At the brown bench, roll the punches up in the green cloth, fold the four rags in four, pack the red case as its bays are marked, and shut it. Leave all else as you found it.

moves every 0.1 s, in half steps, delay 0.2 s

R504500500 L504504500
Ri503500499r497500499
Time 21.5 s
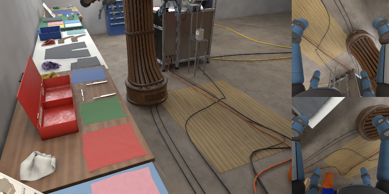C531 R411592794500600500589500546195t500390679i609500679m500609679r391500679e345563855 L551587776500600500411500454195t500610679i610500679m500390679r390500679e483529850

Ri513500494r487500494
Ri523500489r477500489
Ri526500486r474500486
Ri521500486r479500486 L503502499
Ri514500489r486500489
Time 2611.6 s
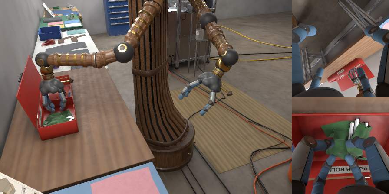C531 R365666513502600496458497409046t500467679i533500679m500533678r467500679e468590523 L558651490443581485529502404159t500589679i590500679m500410679r410500679e594571603

R501494498504500501500t500489500i511500500m500510500r489500500
R500496500502500501500t500485500i516500500m500515500r485500500
Rt500488500i514500500m500513500r487500500
Rt500493500
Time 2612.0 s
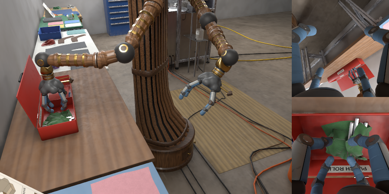C531 R366665512500600500458500409066t500456679i542500679m500542678r458500679e469591523 L558651490443581485529502404159t500589679i590500679m500410679r410500679e594571603

R501498503r496500500
R501496503i501500500
R499480502
R499462502
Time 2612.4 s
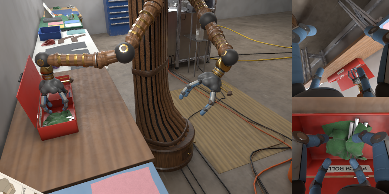C531 R366665512500600500458500409086t500447679i553500679m500553678r447500679e469591523 L558651490443581485529502404159t500589679i590500679m500410679r410500679e594571603

R499452502
R499454502e499482485
R503468497503500503500e508488484
R506480489508500507500
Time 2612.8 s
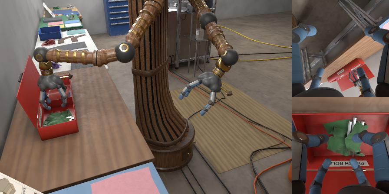C531 R366657512500600500458500409086t500447679i553500679m500553678r447500679e469589521 L558651490443581485529502404159t500589679i590500679m500410679r410500679e594571603

R508488484509500510500
R507488486509500510500
R507488486510500508500
R507488486510500508500
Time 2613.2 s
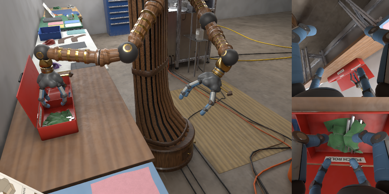C531 R367653509495600504458502409086t500447679i553500679m500553678r447500679e473589518 L558651490443581485529502404159t500589679i590500679m500410679r410500679e594572603

R507488486509498510500
R508488484507498509500t500498500i501500500m500502500r498500500
R515488476507500509500
R523488468508500507500t500498500i502500500m500503500r497500500
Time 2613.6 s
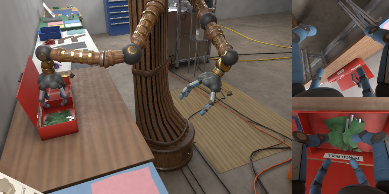C531 R368650505487598512458506409086t500447679i553500679m500553678r447500679e478590517 L558651490443581485529502404159t500589679i590500679m500410679r410500679e595572603

R525488462508498507500i502500500
R524488464506498507500t500498500i503500500m500502500r498500500
R524488464506498507500
R524488464506500507500t500497500i503500500m500502500r498500500
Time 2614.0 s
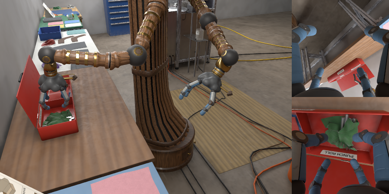C531 R373648498481597517459508409092t500445679i555500679m500556679r444500679e485592515 L558651490443581485529502404159t500589679i590500679m500410679r410500679e595572603

R527488463508500507500m500502500
R526490465508498507500t500498500i502500500m500503500r497500500
R524488464506498507500t500498500i502500500
R521488465506498507500t500499500
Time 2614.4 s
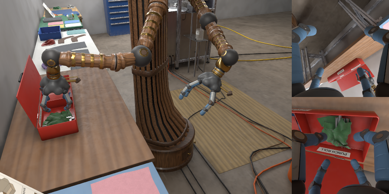C531 R378645489476594523459511410096t500442679i558500679m500558679r442500679e490592513 L558651490443581485529502404159t500589679i590500679m500410679r410500679e595572603

R514492480
hold
R499498504
hold
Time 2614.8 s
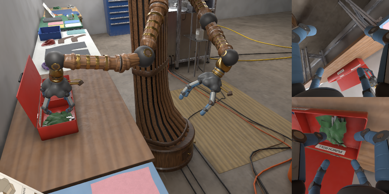C531 R382644483472592526459513410099t500440679i560500679m500559679r440500679e494592512 L558651490443581485529502404159t500589679i590500679m500410679r410500679e595572603

hold
hold
R491506518493500495500t500501500i499500500m500499500r501500500
R484514532488502491500t500502500i498500500m500498500r502500500e483494500
R478516541487502489500t500504499i495500499m500496499r505500499
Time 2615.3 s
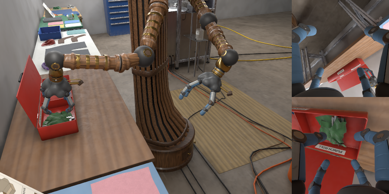C531 R382644483472593526459513410099t500440679i560500679m500559679r440500679e494592512 L558651490443581485529502404159t500589679i590500679m500410679r410500679e595572603

R477514538487500489500t500502500i498500500m500499500r502500500
R479516539487500489500t500503500i497500500m500497500r503500500
R480516537487500489500t500506499i493500499m500492499r507500499
R480516537485502488500t500501500i499500500m500499500r501500500
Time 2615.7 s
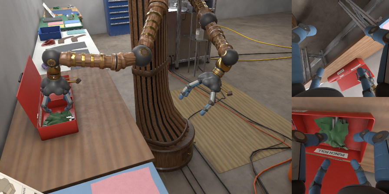C531 R378647490479596517459508409094t500444679i556500678m500557678r444500678e490592513 L558651490443581485529502404159t500589679i590500679m500410679r410500679e595572603

R480516537485502488500t500504499i495500499m500495499r505500499
R479516539486500491500t500498501i502500501m500502501r498500501
R479516539486500491500t500499501i501500501r499500501
R479516539487500489500t500499501i501500501m500501501r499500501
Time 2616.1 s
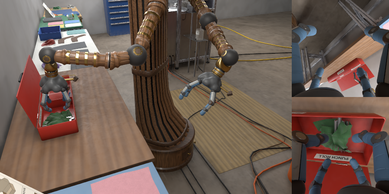C531 R374651497488599507459502409086t500447678i553500678m500553678r447500678e484591515 L558651490443581485529502404159t500589679i590500679m500410679r410500679e595572603

R480516537487500489500t500501500i499500500m500499500r501500500
R480518537487502489500t500504499i495500499m500495499r505500499
R480518537487502489500t500502500i498500500m500498500r502500500
R480516537486500491500t500503499i497500499m500497499r503500499
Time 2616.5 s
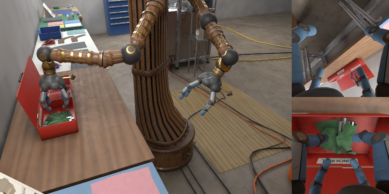C531 R370655505496600498459496409087t500447679i553500679m500553679r447500679e476591518 L558651490443581485529502404159t500589679i590500679m500410679r410500679e595572603

R480516535486500491500t500500501i501500500m500500501r499500500
R486516527486500493500t500499500e465488515
R494516517487500495500i501500501r499500501
R498518512489502496500
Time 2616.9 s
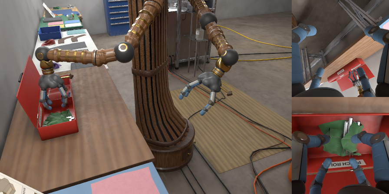C531 R366659512504599488458491410081t500450679i550500678m500550678r450500678e467589522 L558651490443581485529502404159t500589679i590500679m500410679r410500679e594572603

R498520510489502496500
R496518509488500498500t500501500
R496518511488500498500
R498518512488500498500
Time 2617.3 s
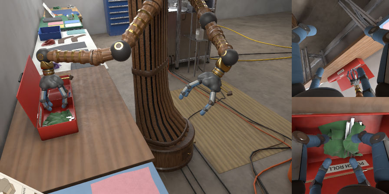C531 R365664514507597479457484411083t500448679i551500679m500551679r449500679e464589525 L558651490443581485529502404159t500589679i590500679m500410679r410500679e594571603

R498518512488500498500
R496518511486500497500
R496518509486500497500
R496518511488502498500
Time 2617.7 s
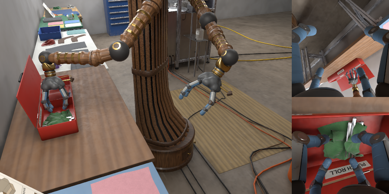C531 R365668515509595470457477413082t500449679i551500679m500551679r449500679e461590528 L558651490443581485529502404159t500589679i590500679m500410679r410500679e594571603

R498516510489502496500
R499514508
R498510506
R499508502
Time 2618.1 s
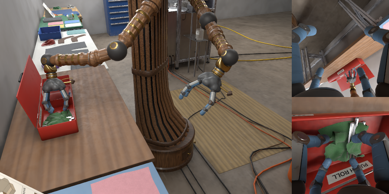C531 R364672517512592462456470415082t500449679i551500679m500551679r449500679e458590531 L558651490443581485529502404159t500589679i590500679m500410679r410500679e594571603

R499508502
R499508502
R501506503
R501506503
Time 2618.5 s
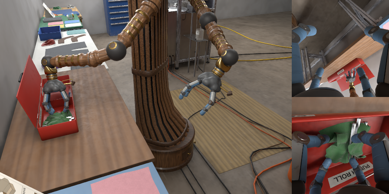C531 R364674517512591461455470416082t500449679i551500679m500551679r449500679e457591533 L558651490443581485529502404159t500589679i590500679m500410679r410500679e594571603

R499508502
R499508502
R500508504
hold
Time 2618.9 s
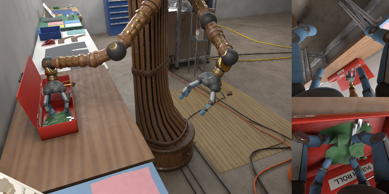C531 R364676517512591461455470416082t500449679i551500679m500551679r449500679e457591533 L558651490443581485529502404159t500589679i590500679m500410679r410500679e594571603

R499504502
Rt500498501
Rt500497501
hold
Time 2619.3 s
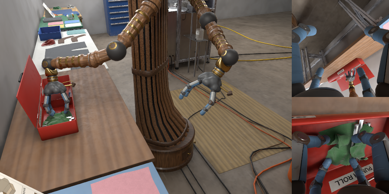C531 R364677517512591461455470416081t500451678i551500679m500551679r449500679e457591534 L558651490443581485529502404159t500589679i590500679m500410679r410500679e594571603

R500502500496500500500
R501502496494500500500t500497501
R502502494494500500500t500497501
R505502493494500500500
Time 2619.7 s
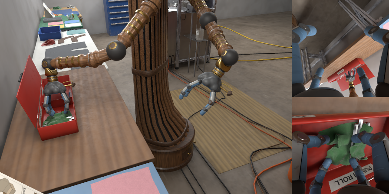C531 R364677517512591461455470416082t500450678i551500679m500551679r449500679e457591534 L558651490443581485529502404159t500589679i590500679m500410679r410500679e594571603

R505504491492500499500t500498501
R505504491493500497500
R506504489493500497500
R504504489492500499500
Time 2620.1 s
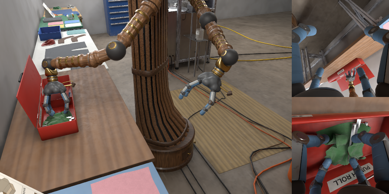C531 R364676516513590458455468417083t500448679i551500679m500551679r449500679e456591534 L558651490443581485529502404159t500589679i590500679m500410679r410500679e594571603

R504504489492500499500e497494497
R506504489492502499500t500500501
R507504488492502499500
R506504489493500497500
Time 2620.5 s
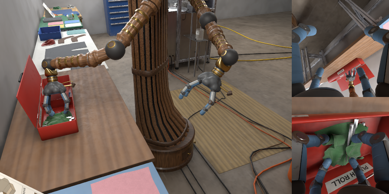C531 R365676514514589456455466417084t500448679i551500679m500551679r449500679e455590534 L558651490443581485529502404159t500589679i590500679m500410679r410500679e594571603

R506504489491500496500
R505504491t500499501
R504504495494502500500
hold
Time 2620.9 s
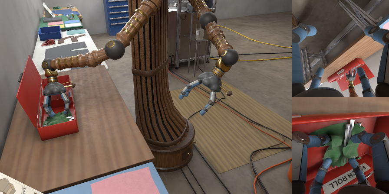C531 R366676512516587453454464419082t500449679i551500679m500551679r449500679e455590534 L558651490443581485529502404159t500589679i590500679m500410679r410500679e594571603

hold
R501504496
Rt500498501
R504504495496500500500
R505504491
R506504489
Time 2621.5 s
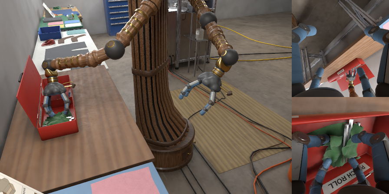C531 R366676512516586452454463419082t500449679i551500679m500551679r449500679e455589533 L558651490443581485529502404159t500589679i590500679m500410679r410500679e594571603

R504504489494500500500
R504504491
R505504491
R506504489494502498500t500499500
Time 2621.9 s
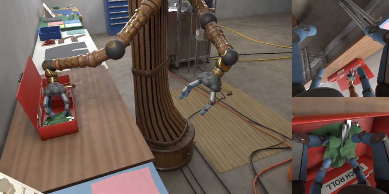C531 R367676510516586451455462419083t500449679i551500679m500551679r449500679e455589533 L558651490443581485529502404159t500589679i590500679m500410679r410500679e594571603

R506504489
R504504491
R505502491496500500500
R505502491494500500500
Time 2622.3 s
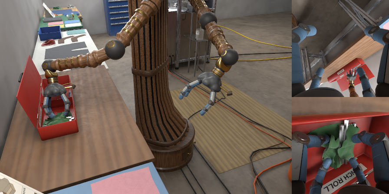C531 R367676508517585450454462420082t500449679i551500679m500551679r449500679e455589533 L558651490443581485529502404159t500589679i590500679m500410679r410500679e594571603

R505502493
R503502493
R504502491496500500500
hold
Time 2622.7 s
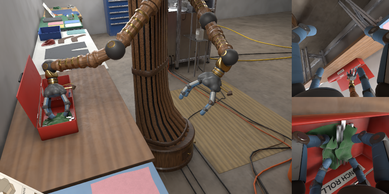C531 R368676506517584448454460421083t500449679i551500679m500551679r449500679e456589532 L558651490443581485529502404159t500589679i590500679m500410679r410500679e594571603

hold
hold
R499504502t500501500i498500500m500498500r501500500
R498506506t500507498i488500497m500488497r512500497
R495506507500500500500t500516495i477500492m500477492r523500492
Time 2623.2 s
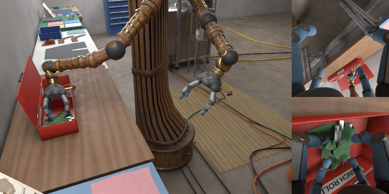C531 R368675505517583447454460421083t500449679i551500679m500551679r449500679e456589532 L558651490443581485529502404159t500589679i590500679m500410679r410500679e594571603

R493506508t500523492i468500487m500468487r532500487
R494502511500500500500t500519493i474500489m500474489r526500489
R496500511t500513496i484500494m500484494r517500494
R497500507502500501500t500508499i492500499m500492499r508500499
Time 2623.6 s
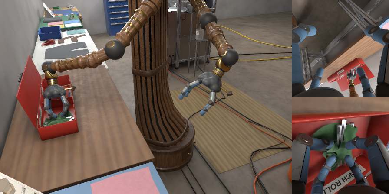C531 R367677506517584448454460421036t500468672i524500670m500524670r475500670e455589533 L558651490443581485529502404159t500589679i590500679m500410679r410500679e594571603

R495502507504500501500t500503502i499500503m500499503r501500503
R496502505506500502500t500487509i521500513m500521513r479500513
R495502507506500502500t500488507i515500510m500514510r485500510
R495502507504500501500t500499501i500500502m500500502r500500502
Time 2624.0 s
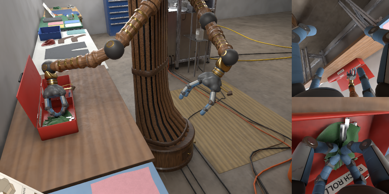C531 R366677508517585450454462420018t500477672i515500669m500515669r485500669e454589534 L558651490443581485529502404159t500589679i590500679m500410679r410500679e594572603

R495502507504500501500t500513494i481500491m500481491r518500491
R495502507504500501500t500518492i474500486m500474486r526500486
R497502507504500501500t500514494i480500489r520500489
R497502507504500501500t500508497i488500494m500488494r512500495
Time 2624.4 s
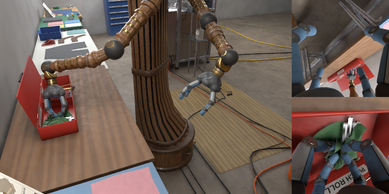C531 R365678508516587453455464419018t500477673i515500671m500515671r484500671e454590534 L558651490443581485529502404159t500589679i590500679m500410679r410500679e594571603

R496500505504500501500t500507497m500489494r511501494
R496500505504500501500t500508496i488501493m500488493r512501493
R495500507506500502500t500509496i487501493m500487493r513501493
R495502507m500487492
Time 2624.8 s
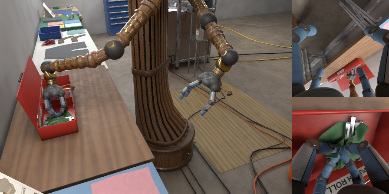C531 R365679509515588455455466417008t500482672i510499670m500510670r490499670e454590534 L558651490443581485529502404159t500589679i590500679m500410679r410500679e594571603

R495502507503500503500t500509495m500486492r514500492
R495502509503500503500t500511495i485501492m500485491r515500491
R495500507504500501500t500511494i485501491
R497500507504500501500m500484490r516501490
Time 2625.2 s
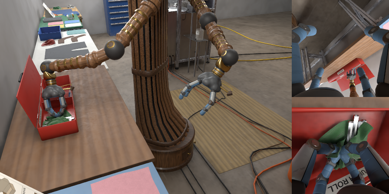C531 R364680511514590458456468416008t500482673i510499671m500510671r490499671e455590534 L558651490443581485529502404159t500589679i590500679m500410679r410500679e594571603

R495500507506500502500t500512493i484501489
R498502506r517500489
R498500506m500483489
R498502506
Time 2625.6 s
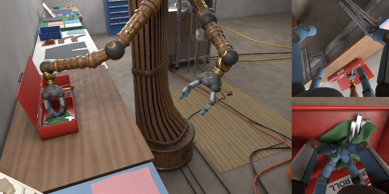C531 R363680511513591461456470415008t500483674i510499672m500510672r490500672e455590534 L558651490443581485529502404159t500589679i590500679m500410679r410500679e594571603

hold
Rt500512493i483500489
hold
hold
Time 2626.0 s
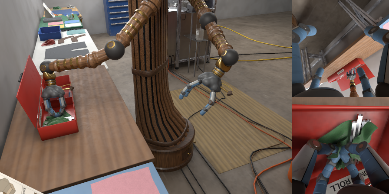C531 R363680512513591461456470415007t500483674i510499672m500510672r490500672e455590535 L558651490443581485529502404159t500589679i590500679m500410679r410500679e594571603

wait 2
R499496504502500501500
R499490504504500501500
R499488504506500500500
R499488502506500500500
R499486502506500500500t500513493e500488489
R499486502506500500500
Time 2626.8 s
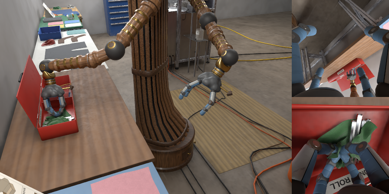C531 R362679512512593464456473414007t500483674i510499672m500510672r490500672e455590534 L558651490443581485529502404159t500589679i590500679m500410679r410500679e594571603

R500486500506500502500
R503488499506500502500m500482488r518500488
R503488497506500502500i482500488
R503488499506498502500
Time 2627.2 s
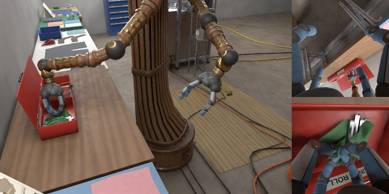C531 R362677512511594468456476413007t500483675i510500672m500510672r490500672e456589531 L558651490443581485529502404159t500589679i590500679m500410679r410500679e594572603

R500488500506500502500t500513492
R501488498506500502500m500481488
hold
hold
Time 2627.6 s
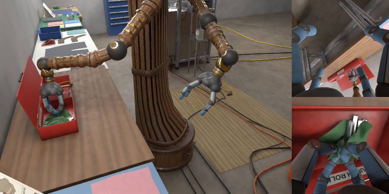C531 R363674511510596472457479412007t500483675i510500672m500510673r490500673e459589529 L558651490443581485529502404159t500589679i590500679m500410679r410500679e594572603

R499498504
Rm500481487
hold
R503496499506500500500
R505492493512500502500
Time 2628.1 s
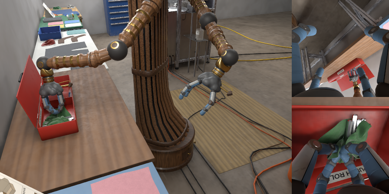C531 R363674511509596474457480412007t500483675i510499672m500510673r490500673e459589528 L558651490443581485529502404159t500589679i590500679m500410679r410500679e595572603

R504490491515500506500
R504492491515500506500
R504492491513500505500
R503490493512500507500
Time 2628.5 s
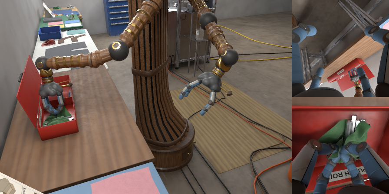C531 R364673509507598481457486411007t500483675i510499672m500510673r490500673e462589527 L558651490443581485529502404159t500589679i590500679m500410679r410500679e594572603

R503490493514500507500
R504492491515500506500
R504494491513500505500
R505496493511500504500
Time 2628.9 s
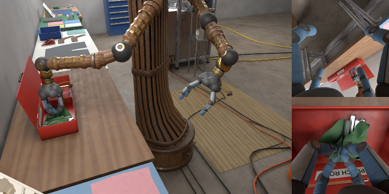C531 R364671507503600491458493410007t500483675i510499672m500509673r490500673e466590524 L558651490443581485529502404159t500589679i590500679m500410679r410500679e595572603

R505496493511500504500
R503496493511500504500
R503498493511500504500
R503498493511500504500
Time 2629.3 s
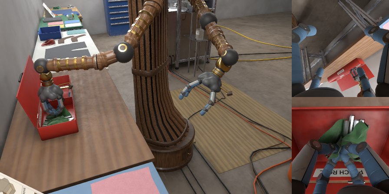C531 R365671505499600501458501409007t500483675i510499672m500509673r490500673e468590523 L558651490443581485529502404159t500589679i590500679m500410679r410500679e595572603

R505498493511500504500
R505498493511500504500
hold
R500498500502500501500
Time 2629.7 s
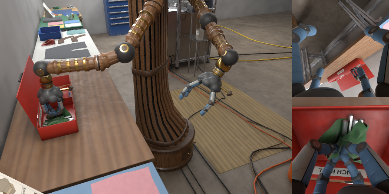C531 R366670503496599510458507410007t500483675i510499672m500509673r490500673e469590522 L558651490443581485529502404159t500589679i590500679m500410679r410500679e595572603

hold
hold
hold
hold
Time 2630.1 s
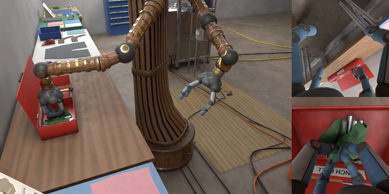C531 R366671502495599513458510410007t500483675i510499672m500509673r490500673e470590521 L558651490443581485529502404159t500589679i590500679m500410679r410500679e595572603

R503498499502500501500
R504498495504500500500
R505498493504500500500
R503498493504500501500
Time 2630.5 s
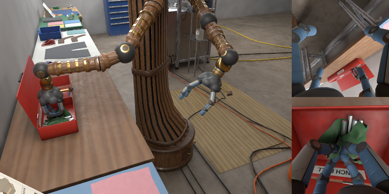C531 R366671502495599513458510410007t500483675i510499672m500509673r490500673e470590521 L558651490443581485529502404159t500589679i590500679m500410679r410500679e595572603

R504498491504500501500
R505496491504500501500
R505496493504500501500
R505498493504500501500
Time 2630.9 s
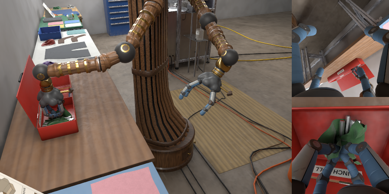C531 R367671500494598516458513410007t500483675i510499672m500509673r490500673e470589521 L558651490443581485529502404159t500589679i590500679m500410679r410500679e595572603

R505500493504500501500
R505500493504500501500
R503500493504500501500
R503500493504500501500
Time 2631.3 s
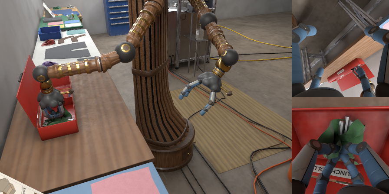C531 R368671498493598520457515411007t500483675i510499672m500509673r490500673e470589520 L558651490443581485529502404159t500589679i590500679m500410679r410500679e595572603

R504500495504500501500
R504498495504500501500
R504500495504500501500
R504500495504500501500
